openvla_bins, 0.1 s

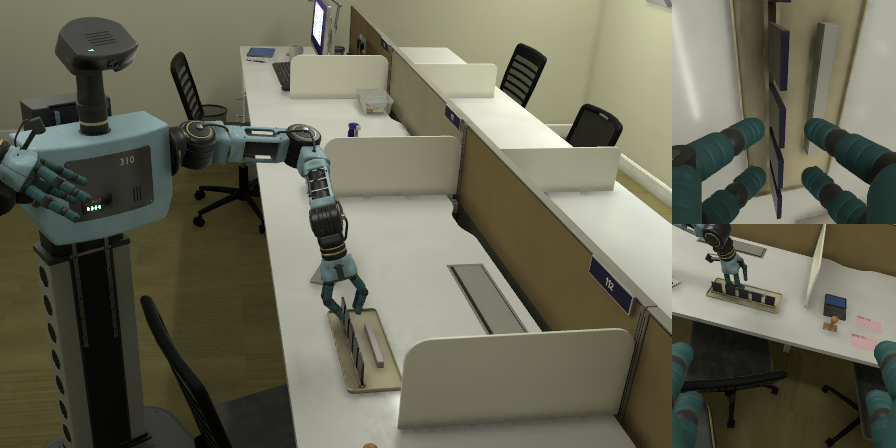R -451 -46 1295, 78 46 43, 34 26 -90, 112, tips 19 -66 131, 19 66 131, -19 66 131, -19 -66 131. L 28 198 1749, 23 93 28, 96 -25 7, 24, tips 19 20 131, 19 -20 131, -19 -20 131, -19 20 131. Base. Camera 1790, 4 -90 -43

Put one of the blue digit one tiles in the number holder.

128 128 128 128 128 128 255 128 128 128 128 128 128 128 128 128 128 128 128 130 132 129 132 124 135 18 128 126 126 128 134 125 128 134 125 128 122 125 128 128 128
